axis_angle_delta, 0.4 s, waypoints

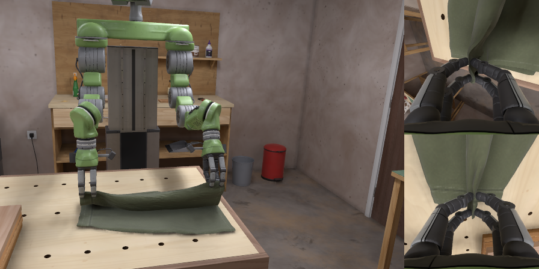R 631 -228 975, 10 0 -100, 99 -2 10, 1, tips 18 -3 147, 18 14 147, -18 11 147, -18 -6 146. L 705 187 1006, 46 -1 -89, -89 2 -46, 1, tips 18 5 145, 18 -12 146, -18 -5 146, -18 11 144. Base. Camera 1783 -211 1478, -92 29 -25, 29 96 5

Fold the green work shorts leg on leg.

right position: 2.0 -0.1 -2.0; rotation: 0.00 0.95 0.31 1.5; gripper: 0.0; thumb: 0.0 3.5 -2.6; index: 0.0 -4.8 -3.6; middle: 0.0 -4.8 -3.8; ring: 0.0 4.4 -3.7
left position: 4.0 -0.1 -3.4; rotation: 0.01 -1.00 -0.01 2.6; gripper: 0.0; thumb: 0.0 -3.0 -2.1; index: 0.0 4.5 -3.5; middle: 0.0 4.3 -3.6; ring: 0.0 -4.1 -3.0
base: 0.0 0.1 0.0
